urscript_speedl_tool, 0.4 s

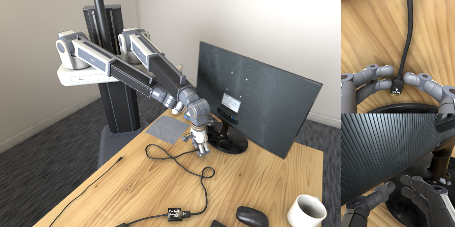R 212 635 805, 89 45 -7, -8 1 -100, 9, tips 0 -14 145, 12 12 147, -12 12 147. L 121 675 626, 7 100 4, -42 0 91, 16, tips 0 17 130, 12 -14 130, -12 -17 130. Camera 680, -1 59 81, 100 1 0

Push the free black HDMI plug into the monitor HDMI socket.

speedl(in_tool([0.000, 0.000, 0.000, 0.00, 0.00, 0.00]), a=5) # right
rq_move(237) # right
set_thumb([0.000, 0.000, 0.000]) # right
set_index([0.000, 0.000, 0.000]) # right
set_middle([0.000, 0.000, 0.000]) # right
speedl(in_tool([0.000, 0.001, -0.005, 0.00, 0.00, 0.00]), a=5) # left
rq_move(202) # left
set_thumb([0.000, 0.000, 0.000]) # left
set_index([0.000, 0.000, 0.000]) # left
set_middle([0.000, -0.003, 0.001]) # left
